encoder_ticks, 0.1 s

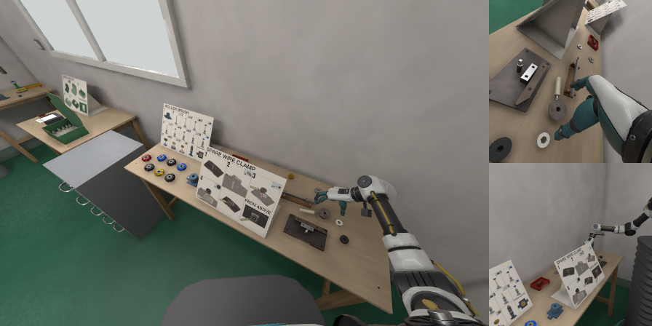R joints 12 41 80 72 -76 -62, 438 -420 85, -1 0 -100, 61 79 0, 96, tips 15 -12 123, 24 105 125, 6 106 125, -10 40 66, -22 40 59. Torso joints 440. Base. Camera 73 -10 765, 70 -4 -71, -6 -100 0
2185,2519,2954,2871,1188,1343,96,15,-12,123,24,105,125,6,106,125,-10,40,66,-22,40,59,440,0,0,2048

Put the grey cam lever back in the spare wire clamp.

2186,2513,2943,2867,1191,1334,83,15,4,124,24,93,125,6,94,125,-10,40,66,-22,40,59,440,0,0,2048
